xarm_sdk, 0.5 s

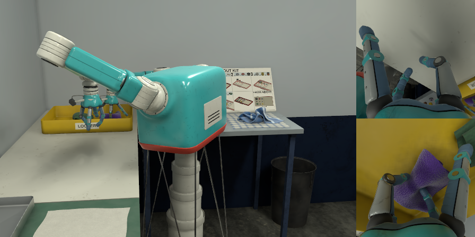R 633 -312 37, 10 0 -99, 55 -84 6, 33, tips 0 -24 123, 93 0 112, 0 22 123, -92 0 112. L 324 214 160, 0 0 -100, 88 48 0, 24, tips 0 19 123, 92 0 112, 0 -19 123, -95 0 109. Base. Camera -633 1341 573, 43 -86 -26, -89 -45 0
right.set_servo_cartesian([633.0, -311.8, 36.7, 176.7, -4.8, 33.5])
right.set_gripper_position(222)
right.move_thumb(0.0, -24.1, 123.3)
right.move_index(92.7, 0.0, 111.7)
right.move_middle(0.0, 22.2, 123.0)
right.move_ring(-92.3, 0.0, 112.0)
left.set_servo_cartesian([323.5, 214.3, 160.2, -179.9, 0.0, 118.9])
left.set_gripper_position(164)
left.move_thumb(0.0, 19.2, 123.1)
left.move_index(92.0, 0.0, 112.2)
left.move_middle(0.0, -18.5, 122.8)
left.move_ring(-95.3, 0.0, 109.4)
base.move(0.0, 0.0, 0.0)

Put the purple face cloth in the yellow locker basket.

right.set_servo_cartesian([628.5, -304.9, 37.0, 176.8, -4.8, 33.5])
right.set_gripper_position(378)
right.move_thumb(0.0, -32.1, 123.1)
right.move_index(95.6, 0.0, 108.6)
right.move_middle(0.0, 39.1, 122.8)
right.move_ring(-95.1, 0.0, 109.5)
left.set_gripper_position(163)
left.move_thumb(0.0, 19.3, 123.1)
left.move_index(96.0, 0.0, 108.2)
left.move_middle(0.0, -18.9, 122.9)
left.move_ring(-96.6, 0.0, 108.2)
